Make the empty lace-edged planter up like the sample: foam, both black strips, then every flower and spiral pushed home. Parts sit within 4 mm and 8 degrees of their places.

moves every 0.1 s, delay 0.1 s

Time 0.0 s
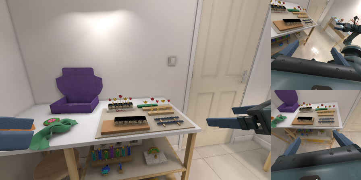C516 R563537319467549581591494540110e629567259 L456527289572543555568473432110e376567260 E492516

hold
B500499501
B501497504
B501493509
B502489513
B503485517
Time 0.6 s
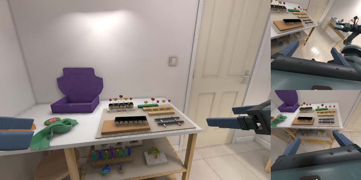C516 R563537319467549581591494540110e629567259 L456527289572543555568473432110e377567260 E492516

B504482522
B504480526
B504477529
B505474532
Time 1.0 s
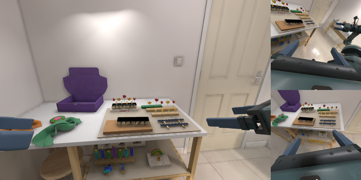C516 R563537319467549581591494540110e629566259 L456527289572543555568473432110e376567260 E492516

B506471536
B507468539
B507466542
B508465544
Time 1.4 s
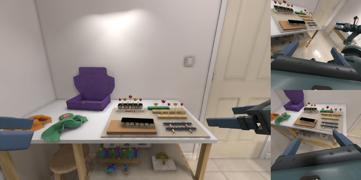C516 R563537319467549581591494540110e629566259 L456527289572543555568473432110e377567260 E492516

B508464546
B508462547
B508461547
B509461548
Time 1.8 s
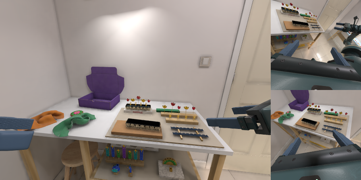C516 R563537319467549581591494540110e629566259 L456527289572543555568473432110e376567260 E492516

B509461550
B509461549
B509461548
B509462547
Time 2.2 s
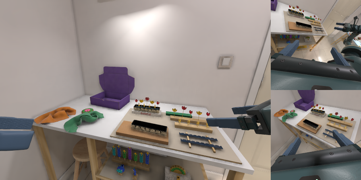C516 R563537319467549581591494540110e629566259 L456527289572543555568473432110e376567260 E492516

B508463547
B507465545
B507466543
B507467540
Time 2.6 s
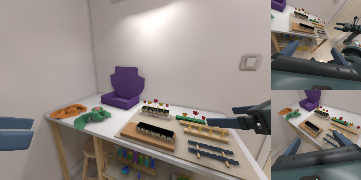C516 R563537319467549581591494540110e630566261 L456527289572543555568473432110e378567259 E492516

B507470537
B506473534
B505475531
B504478527
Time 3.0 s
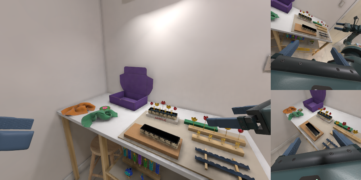C516 R563537319467549581591494540110e629566259 L456527289572543555568473432110e376567260 E492516

B503481523
B503485519
B502488515
B502491511
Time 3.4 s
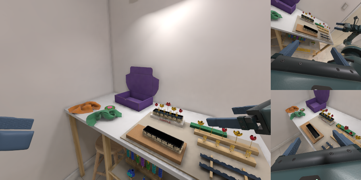C516 R563537319467549581591494540110e629566259 L456527289571543555568473432110e376567260 E492516

B501495506
hold
hold
hold
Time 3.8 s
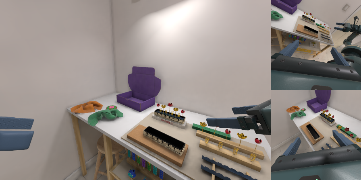C516 R563537319467549581591494540110e629567259 L456527289571543555568473432110e376567260 E492516

hold
E496503
E476518
E446541
E418562
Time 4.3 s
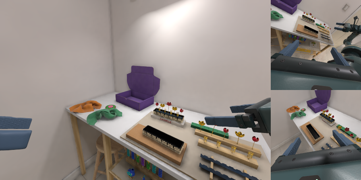C517 R561537320465549580590494543110e628566262 L455527288570543557570473434110e376566257 E491517

E405572
E415564
E444542
hold
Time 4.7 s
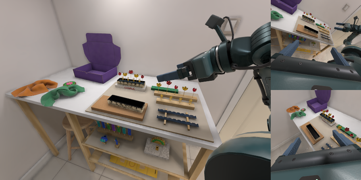C532 R524530337440549563570494571110e607560306 L436520270546543578589473462110e373560214 E470533

hold
hold
hold
hold
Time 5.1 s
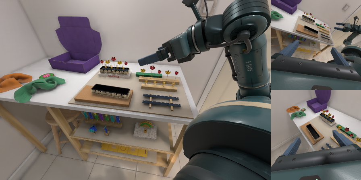C536 R513529340434549557562494578110e599558317 L432519264538543582592473471110e375558202 E465537

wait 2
R500500501
R500500502499499500500
R499500505e497501502
R499501507498498499500e496500503
R499501509497497498500e496500504
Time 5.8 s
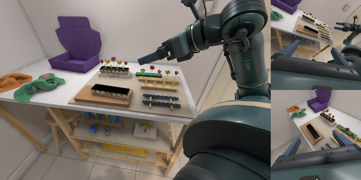C536 R513529341433549556562495579110e599559317 L432519264538543582592473471110e375558202 E465537

R498501512496497498500e496499505
R497502515496496498500e494500506
R497503517496495498500e493501506
R496504519495495497500e492500508
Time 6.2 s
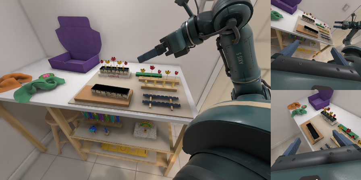C536 R512529346432554550558497582110e597558319 L432519264538543582592473471110e375558202 E465537

R495506520495494496500e489499510
R494507521495493496500e489499510
R493509523494493496500e489498510
R492510524494492496500e488497511
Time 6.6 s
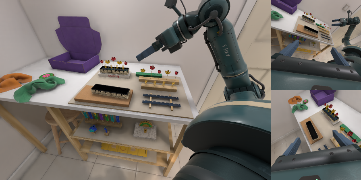C536 R510532354431561539550501587110e593558323 L432519264538543582592473471110e375558202 E465537

R492512524495491495500e487497511
R491513525495491495500e487494511
R491514525495491495500e487491511
R492516525496491494500e487489511
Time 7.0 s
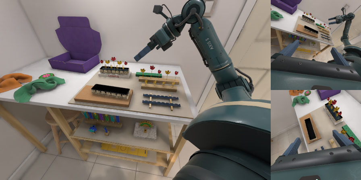C536 R506537366432570522537506593110e587556328 L432519264538543582592473471110e375558202 E465537

R493517525496492493500e488488510
R494517525497492493500e487487510
R496516525497492493500e488485509
R499516525498493493500e489484508
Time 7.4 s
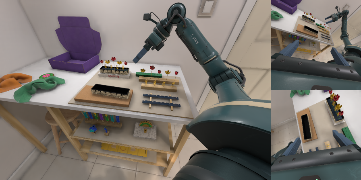C536 R503545377437577510525508596110e582551332 L432519264538543582592473471110e375558202 E465537

R503514524498494494500e490483507
R506513524499494494500e491482506
R509511524500495493500e490482506
R512508523500497493500e490482505 Le500500501
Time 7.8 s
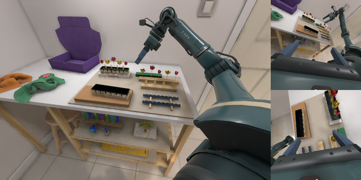C536 R505550387444583502516509598110e577544336 L432519264538543582592473471110e375558202 E465537

R516506522501498494500e493481503
R518503521501498494500e494481501
R520501520501498494500e494481500
R521499518502499495500e495484501
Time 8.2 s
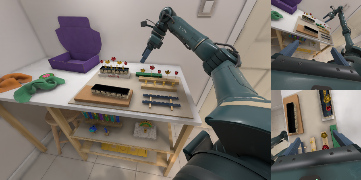C536 R512552397452588500513507599110e573536337 L432519264538543582592473471110e374558202 E465537

R523497516502500496500e497486500
R522496515502501496500e497487499
R521494513502501496500e497485499
R519494511502501497500e499488497
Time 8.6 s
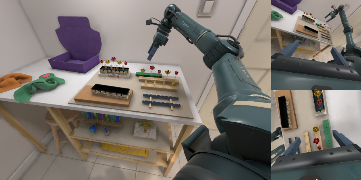C536 R520551403457590502513504599110e571529337 L432519264538543582592473471110e374558202 E465537

R518494509502501497500e499491498
R515496507502501498500e500493499
R511496504502500498500
R507497502
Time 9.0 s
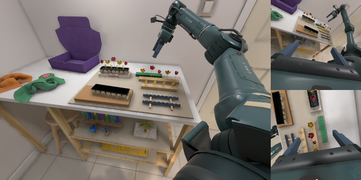C536 R528549406460592505515501599110e571525337 L432519264538543582592473471110e375558202 E465537

R503498502
R501500501
hold
hold
hold
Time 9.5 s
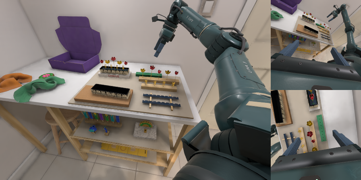C536 R530548407461592506515500599110e571524337 L432519264538543582592473471110e375558202 E465537

R500500500500500500460
R500500500500500500460
R500500500500500500460
R500500500500500500460
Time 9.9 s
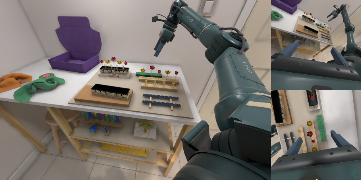C536 R530548407461592506515500599093e571524337 L432519264538543582592473471110e374558202 E465537

R500500500500500500460
R500500500500500500464
hold
hold
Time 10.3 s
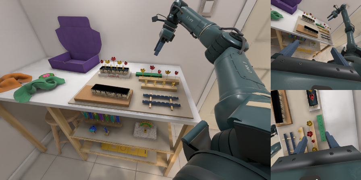C536 R530548407461592506515500599057e571524337 L432519264538543582592473471110e374558202 E465537

hold
hold
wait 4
R501503502500501499500
R504509505501501496500
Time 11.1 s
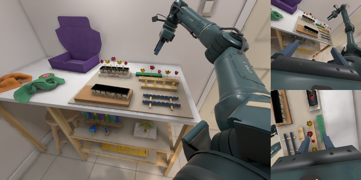C536 R530548407461592506515500599044e571524337 L432519264538543582592473471110e374558202 E465537

R508516510502501492500
R512523515503501488500
R512528515503501488500
R509533510502500493500
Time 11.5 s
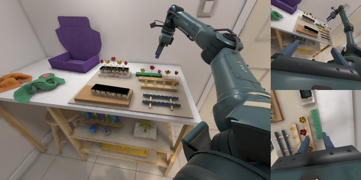C536 R534556412474596509516495599044e568525338 L432519264538543582592473471110e375558202 E465537

R505536505501500497500
R503538501
R500537500
R500538499
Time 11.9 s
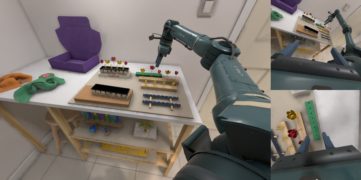C536 R536571414479597510516493598044e569530338 L432519264538543582592473471110e375558202 E465537

R500535499
R501529500
R500521500
R500516500
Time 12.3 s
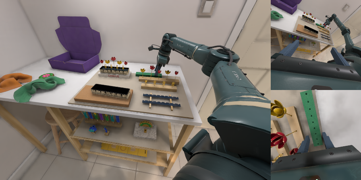C536 R536584414479597510516493598044e572536338 L432519264538543582592473471110e374558202 E465537

R500510500
R500505500
hold
hold
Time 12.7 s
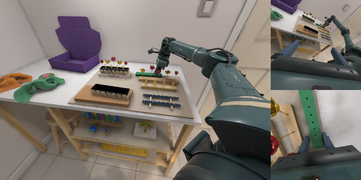C536 R536589414478597511516493598044e572538338 L432519264538543582592473471110e374558202 E465537

R500499500500500500489
hold
hold
hold
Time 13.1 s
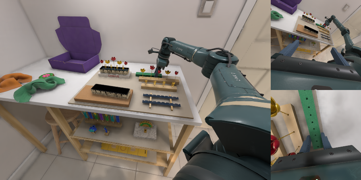C536 R536588414478597511516493598034e572538338 L432519264538543582592473471110e374558202 E465537

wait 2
R500495500
R500489500
R500482500
R500479500
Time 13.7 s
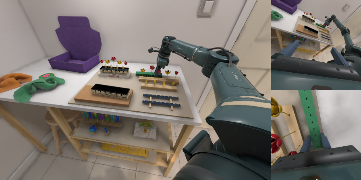C536 R536586414478597511516493598033e572537338 L432519264538543582592473471110e374558202 E465537

R500482500
R500488500
R500494501e498492500
Re499494500
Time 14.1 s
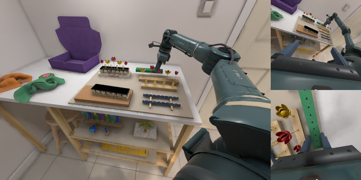C536 R536579414478597511516493598033e572535338 L432519264538543582592473471110e374558202 E465537

hold
hold
hold
hold
R500491500 L499504507501502501500
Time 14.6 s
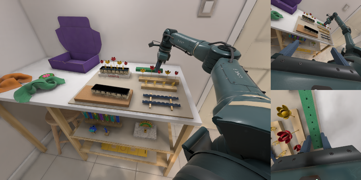C536 R536579414478597511516493598033e571533338 L432519264538543582592473471110e375558202 E465537

R500481500 L498508516501504501500
R499471500 L496513527502507502500
R498467500 L495517534503508503500
R496465497 L494520539504509503500
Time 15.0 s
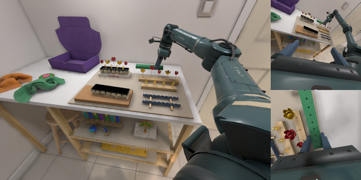C536 R536572414478597510516493598033e570531338 L431522271542542580591475466110e376563205 E465537

R490468491500500499500 L494520540504510503500
R481477480499501498500 L494520541504510503500
R471487471499502497500 L494520541504510504500
R464495464499502497500 L494521541504510504500
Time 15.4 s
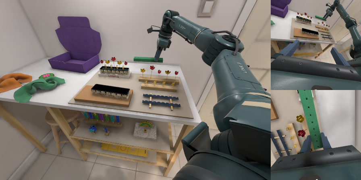C536 R533560411479597511516493598033e570526337 L429530285550541576586481453110e381573213 E465537

R460501460498502497500 L493521541504509503500e513514523
R459504458498502497500 L493521541504509503500
R459504458498502497500 L494521541504510503500
R459503458498502497500 L493520540504510504500
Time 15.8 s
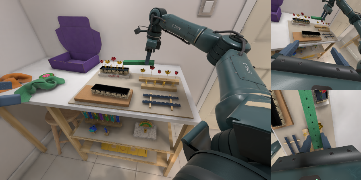C536 R515558394485598509520494598033e572526336 L426540305560539569578489439110e386578222 E465537

R458504458e488492503 L493520540504509504500
R458504458499501498500e484492504 L493519539504509503500
R459503459499502497500e478492505 L494517535504508503500
R460504460498502497500 L495513527503506502500
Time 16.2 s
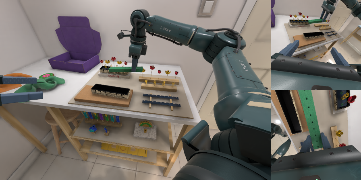C536 R497559376489599509522494597033e568524338 L424549322568539562568496427110e391578233 E465537

R464504463498502497500 L497508517502504502500
R472509471 L498503509
R481515481499501499500
R491518491
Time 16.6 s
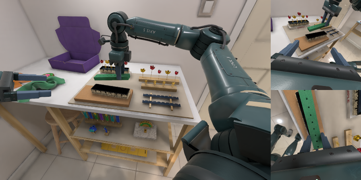C536 R482562361494600507524495597033e557521340 L423553330571539558563500422110e394576239 E465537

R497516497
R501510500
hold
R500500500
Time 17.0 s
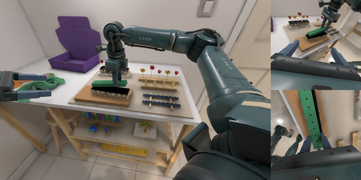C536 R480568359494600506525495597033e556524340 L422553331571539558563500423110e393576239 E465537

hold
hold
R500504500501500499500
R499510501503500498500
R499515501
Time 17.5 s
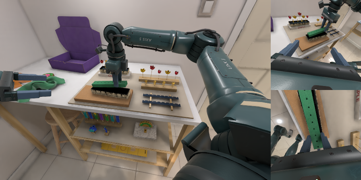C536 R480569359495600507525495597033e556524340 L422553331571539559563500423110e393576239 E465537

R500516500
R501514500
R500510500
R500505500
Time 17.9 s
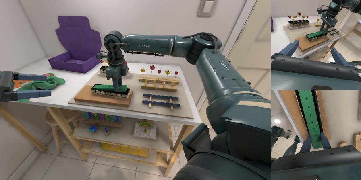C536 R480575359496600509525492597033e555526341 L422553330571539558563500423110e393576239 E465537

hold
hold
R500500500500500500511
hold
hold
